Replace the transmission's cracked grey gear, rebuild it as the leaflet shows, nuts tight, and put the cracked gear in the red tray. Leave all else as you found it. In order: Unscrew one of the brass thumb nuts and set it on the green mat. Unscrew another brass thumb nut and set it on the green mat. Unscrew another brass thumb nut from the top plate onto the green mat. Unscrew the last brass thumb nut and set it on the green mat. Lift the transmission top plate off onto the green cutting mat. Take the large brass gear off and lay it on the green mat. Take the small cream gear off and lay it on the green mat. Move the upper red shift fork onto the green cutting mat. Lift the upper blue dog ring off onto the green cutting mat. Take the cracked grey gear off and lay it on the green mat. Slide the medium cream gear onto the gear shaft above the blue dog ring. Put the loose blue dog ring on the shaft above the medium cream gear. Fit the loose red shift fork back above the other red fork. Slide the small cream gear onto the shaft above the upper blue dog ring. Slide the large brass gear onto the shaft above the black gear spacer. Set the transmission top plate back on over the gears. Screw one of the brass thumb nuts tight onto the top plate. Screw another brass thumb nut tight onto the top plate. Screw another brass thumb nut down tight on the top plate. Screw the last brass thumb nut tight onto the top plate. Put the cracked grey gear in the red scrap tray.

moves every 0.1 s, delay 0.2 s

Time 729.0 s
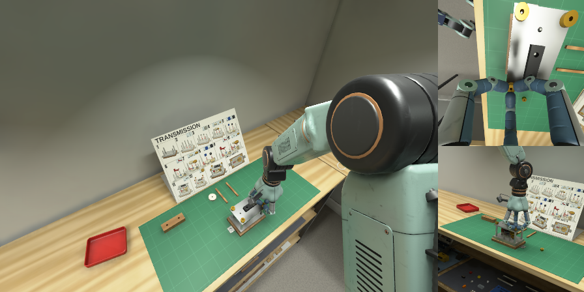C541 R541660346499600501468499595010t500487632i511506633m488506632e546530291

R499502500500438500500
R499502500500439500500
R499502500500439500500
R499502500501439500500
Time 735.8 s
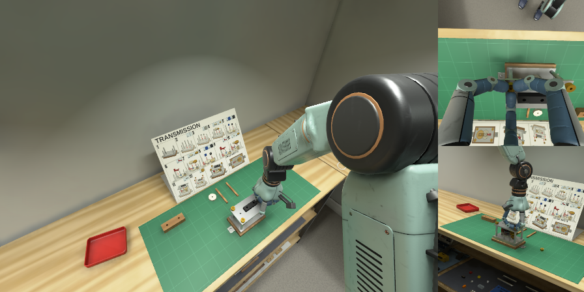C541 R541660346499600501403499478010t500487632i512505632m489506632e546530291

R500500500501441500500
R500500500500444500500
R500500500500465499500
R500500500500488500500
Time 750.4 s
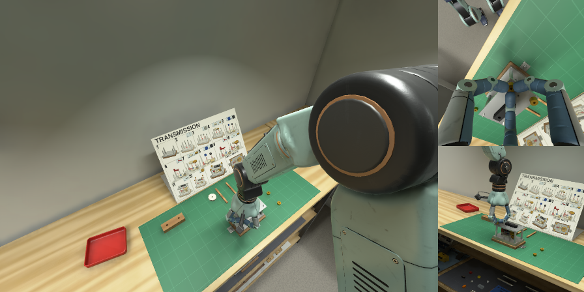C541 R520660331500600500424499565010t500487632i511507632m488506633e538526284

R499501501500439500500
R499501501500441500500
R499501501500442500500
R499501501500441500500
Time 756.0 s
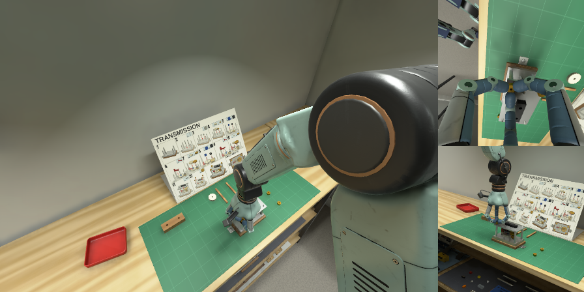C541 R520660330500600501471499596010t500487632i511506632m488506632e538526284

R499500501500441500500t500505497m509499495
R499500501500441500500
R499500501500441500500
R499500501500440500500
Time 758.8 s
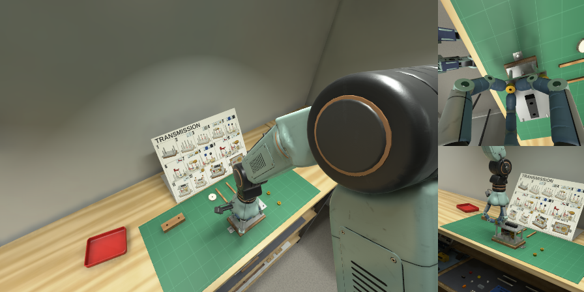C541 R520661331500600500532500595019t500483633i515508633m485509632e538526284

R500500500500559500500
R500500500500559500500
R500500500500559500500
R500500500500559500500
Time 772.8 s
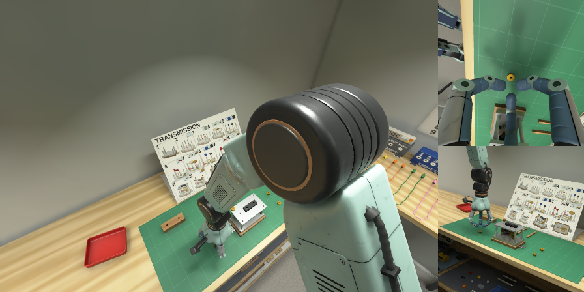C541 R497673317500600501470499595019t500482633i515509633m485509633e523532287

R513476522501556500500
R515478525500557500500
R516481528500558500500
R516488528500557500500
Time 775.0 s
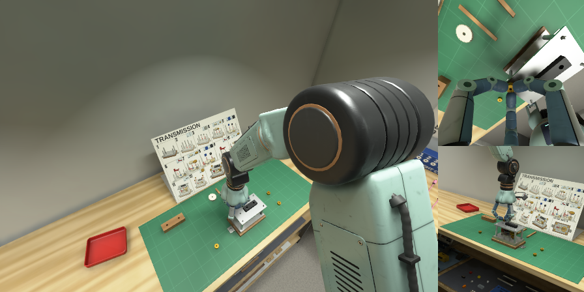C541 R512661342500600500573500432010t500486632i511506633m488507632e534531290

R499500500500442500500
R500500500500443500500i496496497
R500500500500442500500
R500500500500443500500
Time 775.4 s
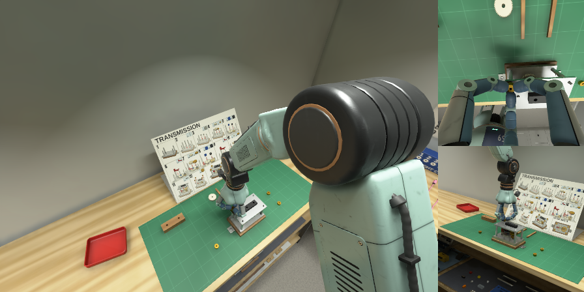C541 R512661342500600500599500515010t500487632i510507633m488507633e534531290

R500501500500442500500
R500501499500443500500m505498497
R500501499500443500500
R501501500500442500500
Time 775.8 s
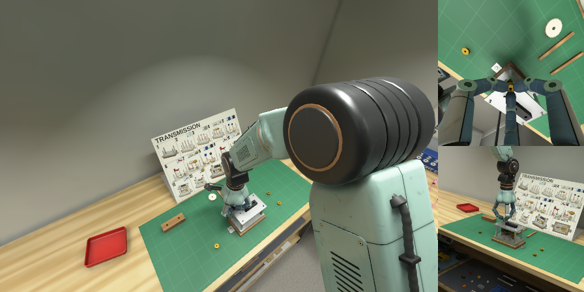C541 R512661342500600501553500585010t500487632i510507633m488507633e534531290

R501501500500442500500
R501501500500444499500t500504498i495495496m506497496
R501501500500443499500i494495495m507496496
R500501500499443500500t500505497i493494494m507496495
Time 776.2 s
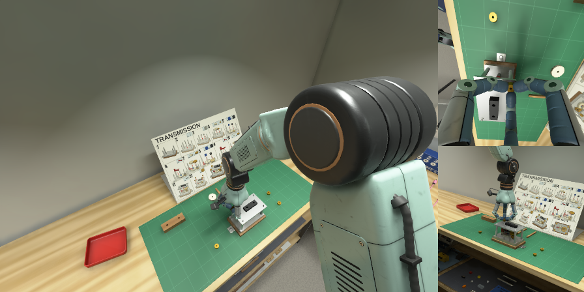C541 R512661342499600501469499595010t500487632i511506633m489507633e534531290

R501501500499443500500
R501501500500442500500
R501501500500441500500
R501500500500443500500
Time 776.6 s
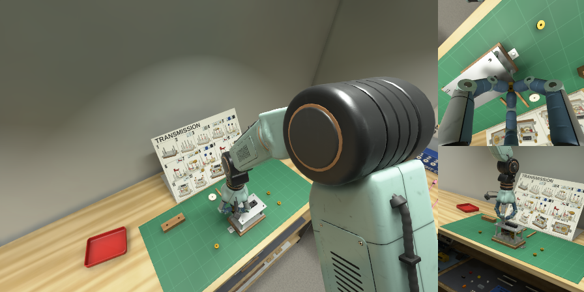C541 R512661342500600500408499538010t500487632i511506633m489507632e534531290

R501500500500443500500
R501501500500442500500
R501501500500442500500
R501500500500442500500
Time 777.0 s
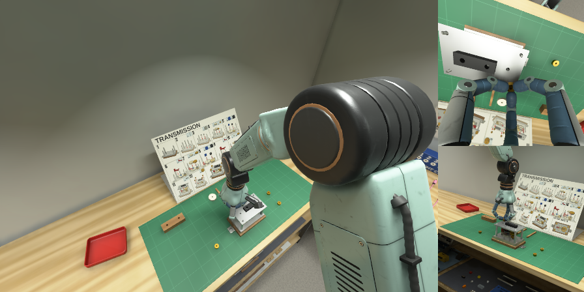C541 R512660342499600500411500454010t500487632i511506633m489507632e534531290

R500500501500442500500t500504497i494495495m506496496
R500501501501443500500t500501499i498498499m502499499
R500501501501450500500t500499500i501501500m499501500
R500501501500492500500t500496500i503502500m497502500
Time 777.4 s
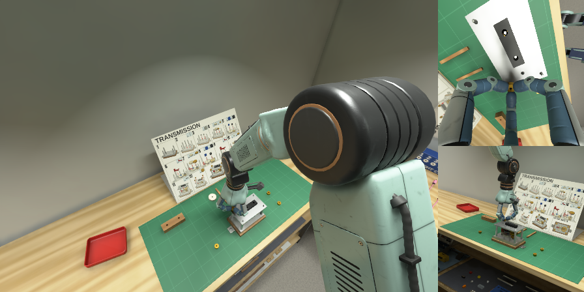C541 R512660342500600500478500402010t500487632i511506633m489507632e534531290

R500501500500535500500i504502500m497502500
R500500500500556500500i503501500
R500500500500560500500i502501500m498501500
R500500500500559500500m499500500
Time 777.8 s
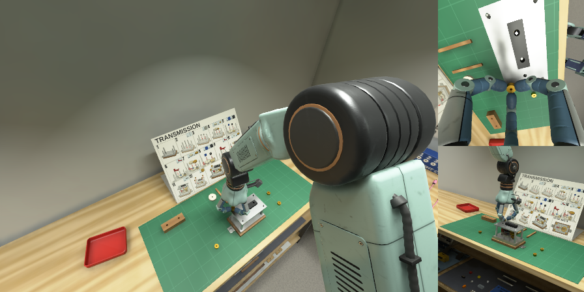C541 R512661342500600501471501404017t500483632i514508633m486509632e534531290

R500500500500560500500t500500501
R500500500500560500500
R500500500500559500500
R500500500500559500500
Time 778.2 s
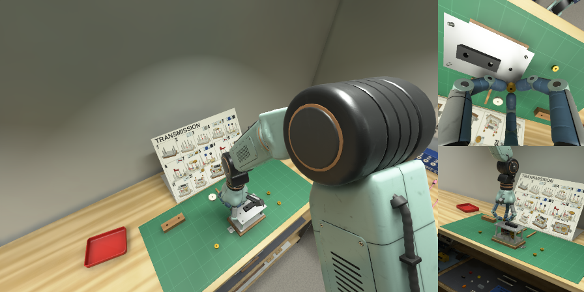C541 R512661342500600501412500453019t500483632i515509633m485509632e534531290

R500499500500559500500
R500500500500560501500
R500500500500560501500
R500500500500560500500
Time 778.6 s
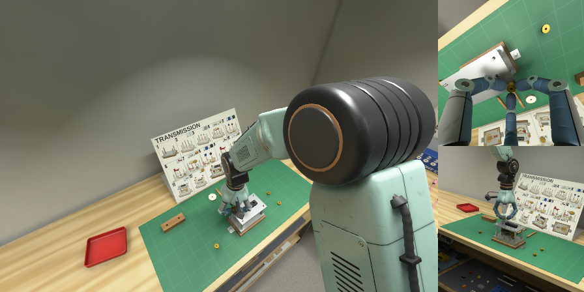C541 R512660342500600501413500549019t500483633i515509633m485509632e534531290

R500500500500559500500
R500500500500559500500
R500500500500559500500
R500500500500559500500
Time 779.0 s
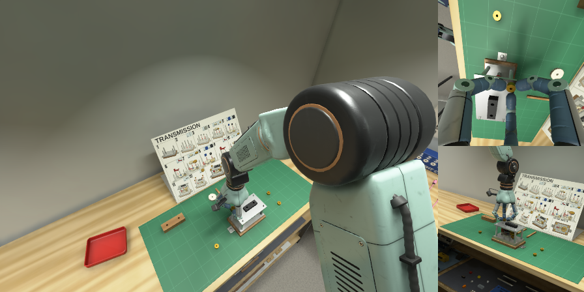C541 R512661342500600501484499599019t500483633i515509633m485509632e534531290

R500500500500559500500
R500500500501559500500
R500500500501560500500
R500500500500559501500
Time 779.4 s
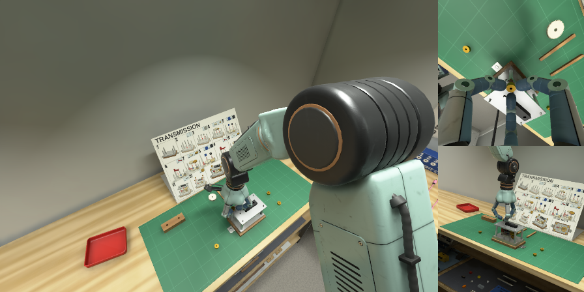C541 R512661342500600500567500574019t500483633i515509633m485509632e534531290

R500500500500558501500
R500500500500560500500
R500500500500561500500t500505500i496497500m504497500
R500500500500560500500
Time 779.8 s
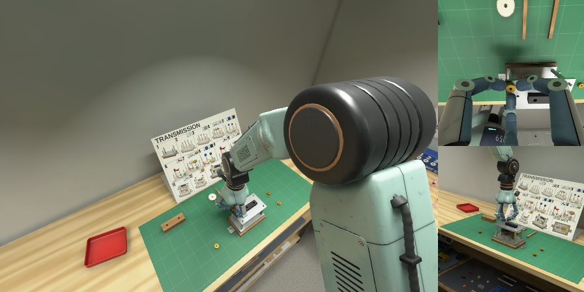C541 R512661342499600501600501494019t500483633i515509633m485509632e534531290

R500500500500554500500t500505500i496497500m504497500
R500500500500535500500t500500499i495497500m501500500
R500500500t500501498i497499498m502498498
Rt500503497i495498496m505496496
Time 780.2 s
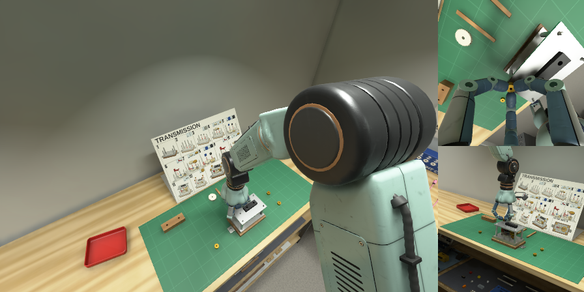C541 R512660342499600501563501423011t500487633i512506633m488507633e534531290

hold
R500501500500496500500t500503499
R500500500500475500500
R500500500500453499500i497498497
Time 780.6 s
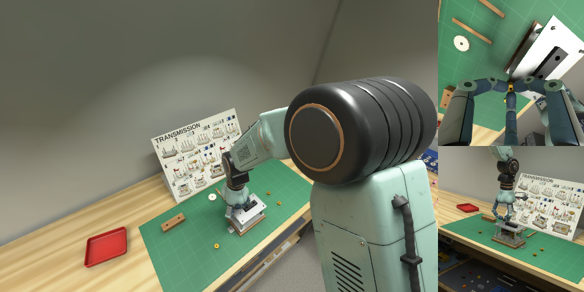C541 R512660342499600501560501420010t500487632i511506632m488507632e534531290

R500501500500443499500
R500501500500440500500
R500501500500441500500
R500501500500440500500
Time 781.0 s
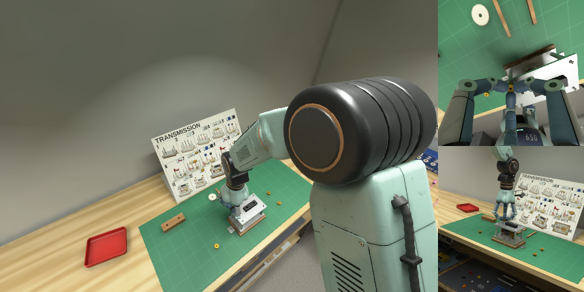C541 R512660342500600501597500477010t500487632i511507632m488507632e534531290

R500501500500440500500i497497498
R500501500499440500500i496497497
R500501499499441499500
R500501500500440500500t500504499i496496497m506496496
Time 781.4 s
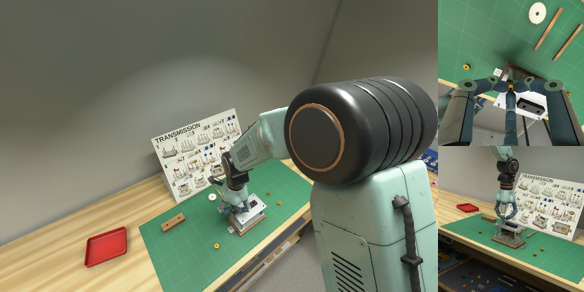C541 R512660342500600501579500562010t500487632i511507632m488507632e534531290

R501501500500441500500t500504498i495496496m507496495
R501501500500441500500
R501501500500440500500t500505497i493495495m508495494
R501501500500441500500
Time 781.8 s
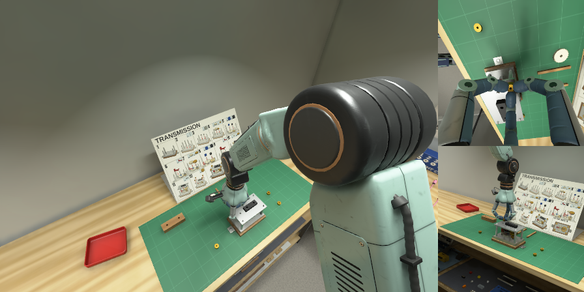C541 R512660342500600501501499600010t500487632i511506632m488507632e534531290

R501501500500441500500
R501501500500440500500
R501501500500440499500
R501501500500441499500
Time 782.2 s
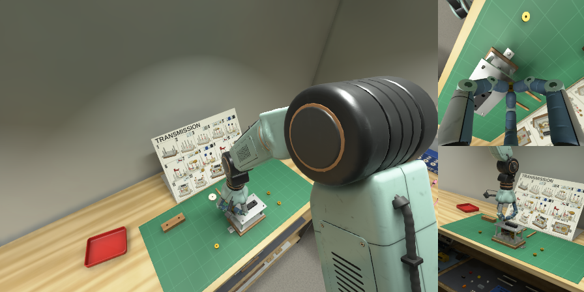C541 R512660342499600501422499563010t500487632i511506632m488507632e534531290

R501501500500440500500
R501501501500440500500
R501501501500442500500
R500501501500441499500
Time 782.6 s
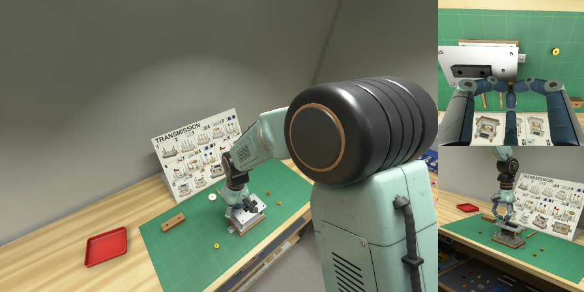C541 R512660342499600501402500479010t500487632i511507632m488507632e534531290

R500501501500440499500
R500501501500440500500t500504498i495496496m506495495
R500501501500440500500t500501500i498499499m502498499
R500501501500449500500t500499500i501501500m499501500
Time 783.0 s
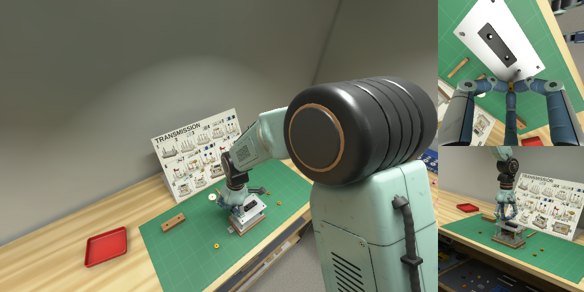C541 R512660342500600501456501410010t500487632i511507632m488507632e534531290

R500501501500491500500t500497500i503502500m497502500
R500501500500535500500t500496500i504501500
R500500500500555500500i503501500
R500500500500560500500i502501500
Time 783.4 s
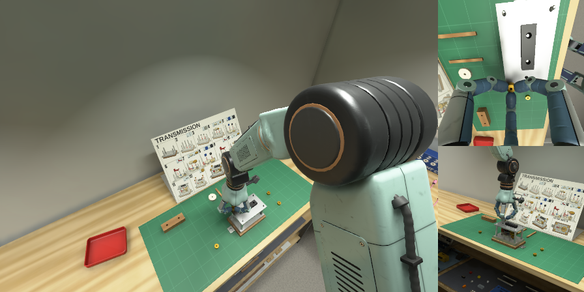C541 R512660342500600501501501400012t500486632i511508632m488507632e534531290

R500500500500561500500
R500500500500559500500m499500500
R500500500500559500500
R500500500500560500500
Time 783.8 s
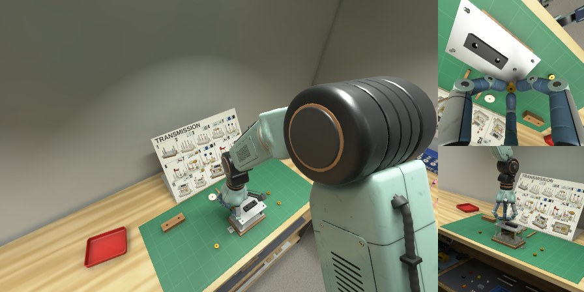C541 R512660342500600501418500442018t500483632i515509632m485509633e534531290

R500500500500559500500
R500500500500560500500
R500501500500559500500
R500501500500560500500
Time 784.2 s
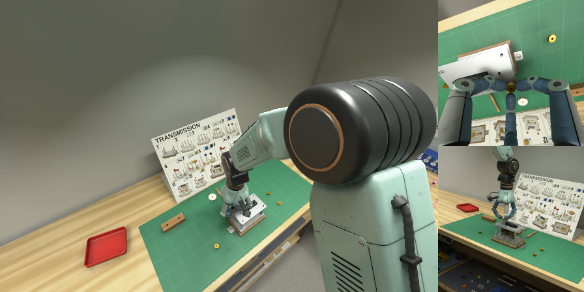C541 R512660342500600500404500528019t500483632i515509632m485508633e534531290

R500500500501559500500
R500500500501560500500
R500500500500559501500
R500500500500559501500
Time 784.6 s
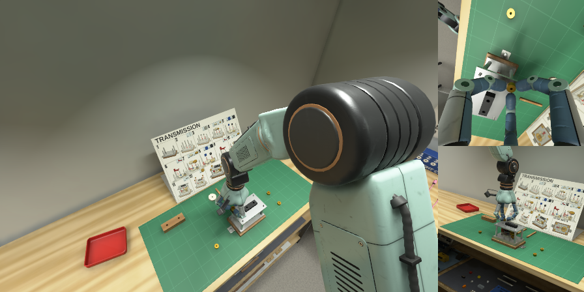C541 R512660342500600501462499593019t500483632i515509632m485508633e534531290

R500500500500560500500
R500500500500560500500
R500500500500561500500
R500500500500559500500
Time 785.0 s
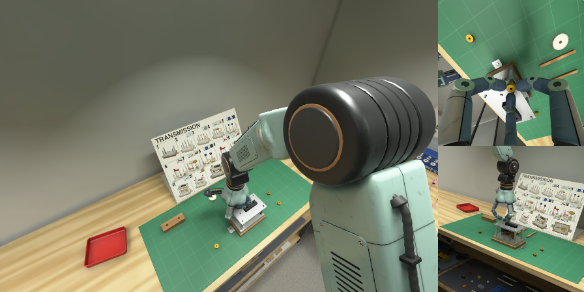C541 R512661342500600500549500587019t500483632i515509632m485508633e534531290

R500500500500560500500
R500500500501559500500
R500500500501559500500
R500500500500560500500t500505500i496497500m504498500
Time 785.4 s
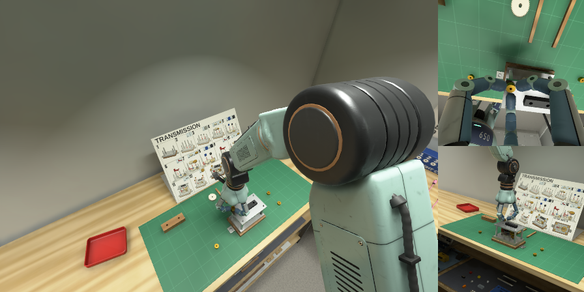C541 R512661342500600500599500517019t500483632i515509632m485508633e534531290

R500500500500559500500
R500500500500555500500m504498500
R500500500500535500500t500498500i496498500m505498500
R500500500500513500500t500501499i498499498m502498498
